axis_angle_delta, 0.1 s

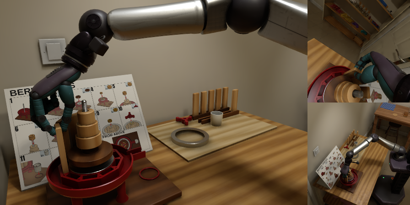R 641 340 219, -1 1 -100, 32 95 1, 7, tips 15 35 124, 24 57 125, 6 57 125, -10 43 56, -22 42 51. Base. Camera 187 526 402, 64 -71 -29, -75 -66 -3

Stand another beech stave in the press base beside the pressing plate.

position: -0.1 0.0 -0.1; gripper: 0.0; thumb: 0.2 1.1 -0.3; index: -0.1 -0.5 -0.2; middle: 0.0 -0.6 -0.3; ring: 0.0 -0.1 0.0; little: 0.1 -0.1 0.1
base: 0.0 0.0 0.0
